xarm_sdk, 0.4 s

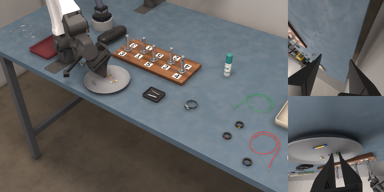R 272 -305 17, 33 54 -78, -86 51 -1, 16. L 331 349 107, 44 -44 -78, 26 89 -36, 75. Camera 1127 -1141 905, -47 60 -65, 80 60 -3
right.set_servo_cartesian([272.0, -304.5, 17.4, -179.6, 38.9, -120.5])
right.set_gripper_position(182)
left.set_servo_cartesian([330.9, 348.7, 107.2, -155.2, 30.5, 176.9])
left.set_gripper_position(850)

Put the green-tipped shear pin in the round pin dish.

right.set_servo_cartesian([284.5, -296.3, 35.1, -177.7, 39.4, -116.3])
left.set_servo_cartesian([331.0, 348.6, 107.2, -155.2, 30.5, 176.9])
